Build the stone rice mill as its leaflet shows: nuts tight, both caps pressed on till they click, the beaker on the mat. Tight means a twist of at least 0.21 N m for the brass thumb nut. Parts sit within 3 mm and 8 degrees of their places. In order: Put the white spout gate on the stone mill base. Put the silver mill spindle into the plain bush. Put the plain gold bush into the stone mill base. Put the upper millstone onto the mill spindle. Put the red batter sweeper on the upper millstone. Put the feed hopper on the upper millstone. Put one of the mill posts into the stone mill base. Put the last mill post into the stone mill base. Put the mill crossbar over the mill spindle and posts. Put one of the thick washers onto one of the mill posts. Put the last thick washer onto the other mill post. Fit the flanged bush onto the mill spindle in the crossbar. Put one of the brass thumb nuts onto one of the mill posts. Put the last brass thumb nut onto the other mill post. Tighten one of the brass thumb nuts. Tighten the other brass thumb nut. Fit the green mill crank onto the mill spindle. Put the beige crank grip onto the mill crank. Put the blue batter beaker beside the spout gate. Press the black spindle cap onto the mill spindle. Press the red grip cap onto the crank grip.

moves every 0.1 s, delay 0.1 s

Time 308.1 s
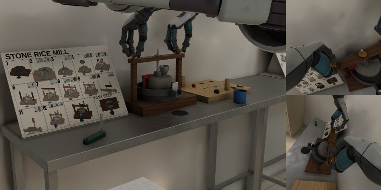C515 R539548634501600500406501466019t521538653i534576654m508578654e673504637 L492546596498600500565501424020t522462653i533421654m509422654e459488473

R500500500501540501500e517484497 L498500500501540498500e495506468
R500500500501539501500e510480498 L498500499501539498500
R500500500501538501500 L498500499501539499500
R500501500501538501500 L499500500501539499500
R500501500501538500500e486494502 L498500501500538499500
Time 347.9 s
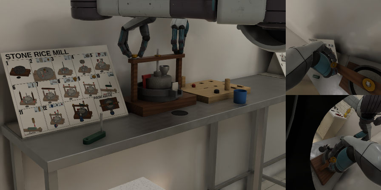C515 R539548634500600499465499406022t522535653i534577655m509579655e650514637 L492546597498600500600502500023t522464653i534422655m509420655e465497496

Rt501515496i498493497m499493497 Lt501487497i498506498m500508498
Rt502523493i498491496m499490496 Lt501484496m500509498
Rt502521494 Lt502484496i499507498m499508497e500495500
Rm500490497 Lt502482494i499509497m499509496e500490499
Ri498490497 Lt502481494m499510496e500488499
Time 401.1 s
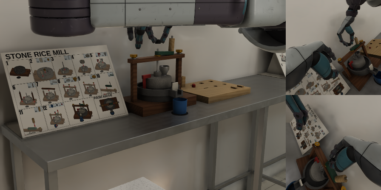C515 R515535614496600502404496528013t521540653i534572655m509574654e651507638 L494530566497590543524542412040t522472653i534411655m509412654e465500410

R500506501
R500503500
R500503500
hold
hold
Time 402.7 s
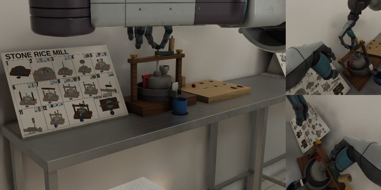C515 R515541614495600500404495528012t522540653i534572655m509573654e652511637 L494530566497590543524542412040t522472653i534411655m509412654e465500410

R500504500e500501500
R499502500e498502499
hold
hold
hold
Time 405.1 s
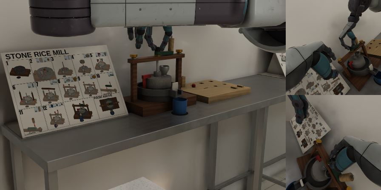C515 R514543614495600500404496528012t522540653i534572654m508574654e652511637 L494530566497590543524542412040t522472653i534411655m509412654e465500410

Rt500499500i500501500m501500500
R500501500m500501500
hold
Rt500500499i500501500m500501500
Rt500499500i500502500m500502500
Rt500494500i500508500m500507500
Rt500490500i500513499m500512499
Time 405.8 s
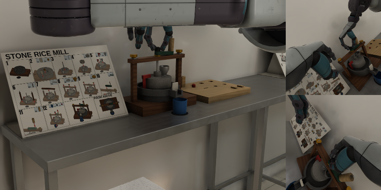C515 R514543614496600500404496528018t522537653i535575655m509576654e652511637 L494530566497590543524542412040t522472653i534411655m509412654e465500410

Ri499511500m500510500
Rt500496500i499505500m500505500
R500496500t500503501i499498501m500498501
R500486500500501500500i500496500
R499480504500502500500m500497500
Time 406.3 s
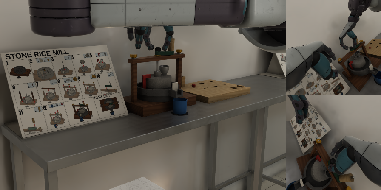C515 R514542614496600500404496528035t522530653i534585655m509586654e652511637 L494530566497590543524542412040t522472653i534411655m509412654e465500410

R496483514500504500500
R494493527500507500500
R492500541500511500500e496495500
R497504550500514499500
R509506552501517499500
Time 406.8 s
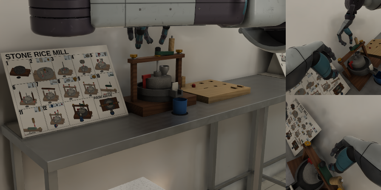C515 R512537623496600501407496537031t522532654i534583655m509584654e650508638 L494530566497590543524542412040t522472653i534411655m509412654e465500410

R524508548501518500500
R538508541501517501500e535502501
R547508536501516500500e542501500
R550508533501516500500e543500499
R549509532501516500500e541502497
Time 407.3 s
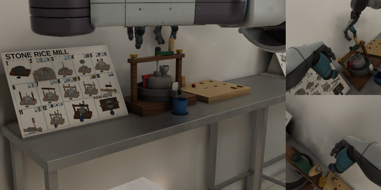C515 R527541648497600502423496564031t522532654i534583655m509584654e662508638 L494530566498590543524542413040t522472653i534411655m509412654e465500410

R548510532501516499500e539502496
R548510532501515499500e537501495
R547514531500512499500e537501494
R545520530500510499500
R538530526500510500500
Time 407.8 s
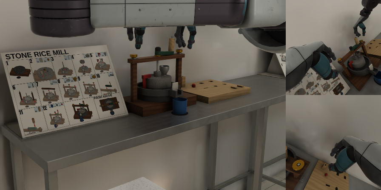C515 R551546664497600504441495581031t522532654i534583655m509584654e682509636 L494530566498590543524542413040t522472653i534411655m509412654e465501410

R529544519500510500500
R517552511501508499500
R508557506501506499500e504518496
R502558502e500518497
R500554500e499518497
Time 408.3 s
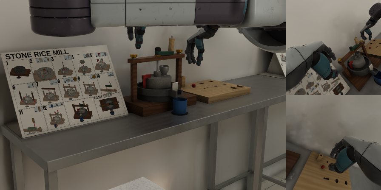C515 R561569671498600504453496588031t522532654i534583655m509584654e692517633 L494530566497590543524542412040t522472653i534411655m509412654e465500410

R500547499e499518497
R500535499e498512498
R500525500
R500518500
R500510500
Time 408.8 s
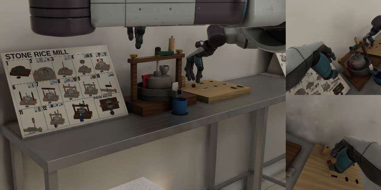C515 R561589671498600504453496588031t522532654i534583655m509584654e691524631 L494530566497590543524542412040t522472653i534411655m509412654e465500410

R501505500
R500502500
R500502500
hold
hold
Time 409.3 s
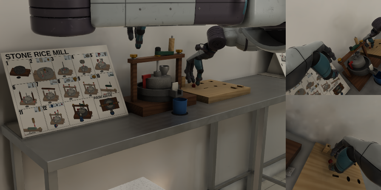C515 R561591671498600504453495588031t522532654i534583655m509584654e691525631 L494530566497590543524542412040t522472653i534411655m509412654e465500410

hold
R499505499t499503500i500497500m500498500
R498509499t499505500i500495500m500495500
R498511500t500505499i500495500
R499507501t500506500i500495500m500495500
Rt500505500i500495500m500495500
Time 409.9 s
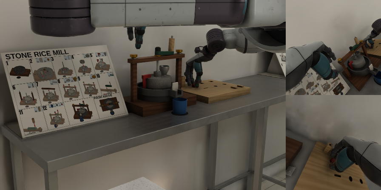C515 R561594671498600504453495588023t521536654i534579655m509580654e690527631 L494530566497590543524542412040t522472653i534411655m509412654e465500410

Ri500495500m500495500
Rt500506500i500495500m500495500
Rt500506500i500495500m500495500
Rt500507499i500495500m500495500
Rt500503499i500498500m500499500
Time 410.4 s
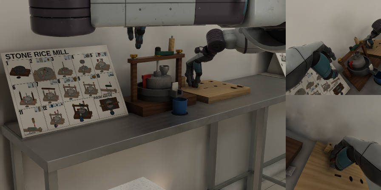C515 R561594671498600504453495588010t521541654i534572655m509572655e690527631 L494530566497590543524542412040t522472653i534411655m509412654e465500410

Rt501512496i499495498m500496498
Rt502521492i498491496m499492495
Rt503528489i497488495m499488494
Rt503526490
hold
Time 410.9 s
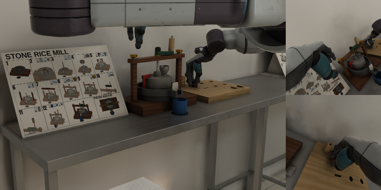C515 R561594671498600504453495588006t522545653i534570655m509571654e690527631 L494530566497590543524542412040t522472653i534411655m509412654e465500410

Ri497487495
hold
R500494500
R500483500
R499467499500499501500
R497453495500497501500e503481503
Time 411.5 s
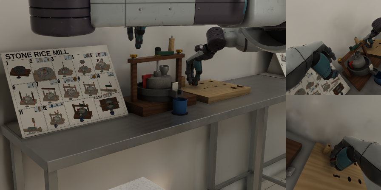C515 R561590671498600504453495588006t522545653i534570655m509571654e690526631 L494530566497590543524542412040t522472653i534411655m509412654e465500410

R492447487499495500500e499477505
R485448478499492500500
R479454471499489500500
R476455468499488501500
R476456467499487501500e486486505
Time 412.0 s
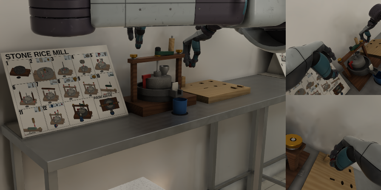C515 R555566661496600504442495581006t522545653i534570655m509571654e690517633 L494530566497590543524542412040t522472653i534411655m509412654e465500410

R476456466499487501500e485483506
R476456467499487501500e483483506
R476457467499487501500t502524491e481484506
R475456467499487501500
R476456467499487501500
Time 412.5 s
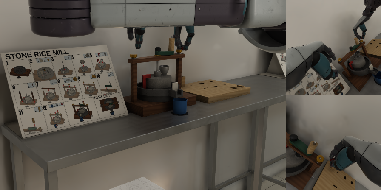C515 R543544645494600502426494567006t522545653i534570655m509571654e682510636 L494530566497590543524542412040t522472653i534411655m509412654e465501410

R477458468499487501500
R479461471499488501500
R482468475499490501500e480486502
R486474482499492501500e485488501
R491485488499495501500e492493501
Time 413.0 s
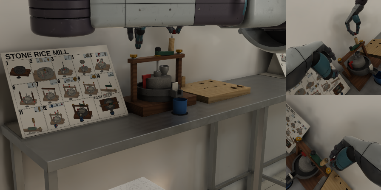C515 R532525630493600500414494551006t521545653i534570655m509571654e671503638 L494530566497590543524542412040t522472653i534411655m509412654e465501410

R495500493499497501500
R498507497
R499506499
R500505500
hold
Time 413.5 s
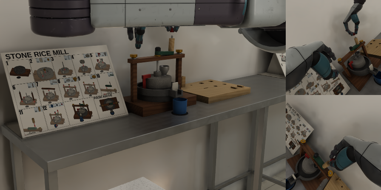C515 R531525627492600499412493547006t521545653i534570655m509571654e669502638 L494530566497590543524542412040t522472653i534411655m509412654e465500410

R500502500
hold
R500502500
hold
hold
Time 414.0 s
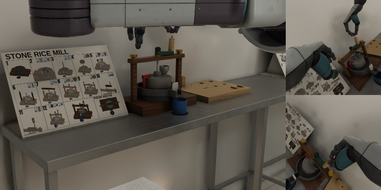C515 R531525627492600499412493547006t521545653i534570655m509571654e669503638 L494530566497590543524542412040t522472653i534411655m509412654e465500410

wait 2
R500501498
R500503496501500500500
R501504496
R500504497501500500500
R500504499t501523492
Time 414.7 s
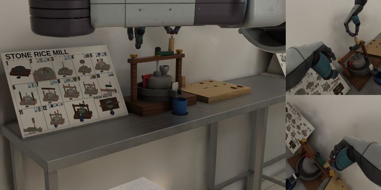C515 R531527626492600500412493547006t521545653i534570655m509571654e669503638 L494530566497590543524542412040t522472653i534411655m509412654e465500410

R500505500
R500504501
R500503500
R500505500
R500506500
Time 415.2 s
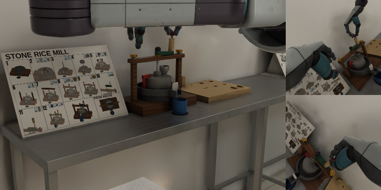C515 R531528626491600500412492547006t521545653i534570654m509571654e669504638 L494530566497590543524542412040t522472653i534411655m509412654e465500410

R500500500
R500500501
hold
hold
R500501500
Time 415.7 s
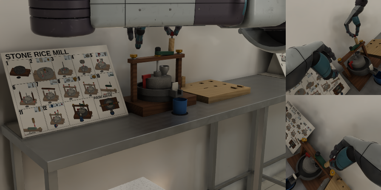C515 R531528626491600500412492547006t521545653i534570654m509571654e669504638 L494530566497590543524542412040t522472653i534411655m509412654e465500410

hold
hold
R500500501
R500498501499499500500
hold
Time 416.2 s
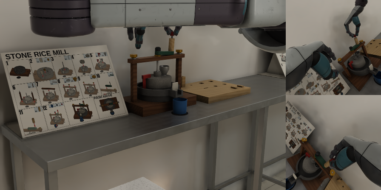C515 R531528626491600500412492547006t521545653i534570654m509571654e669504638 L494530566497590543524542412040t522472653i534411655m509412654e465500410

hold
R500501499
R500502499
R500504500
R500504500
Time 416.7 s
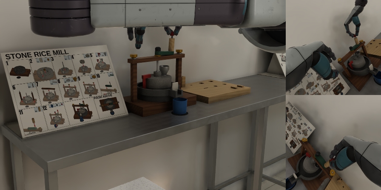C515 R531528626491600499412493546006t521545653i534570654m509571654e669504638 L494530566497590543524542412040t522472653i534411655m509412654e465500410

R500505500
R500506500499500500500
hold
R500500501500500500500
hold
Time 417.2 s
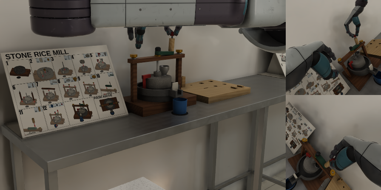C515 R531528626491600499412492546006t521545653i534570654m509571654e669505638 L494530566497590543524542413040t522472653i534411655m509412654e465500410

hold
hold
R500501500
hold
R500502500499500500500
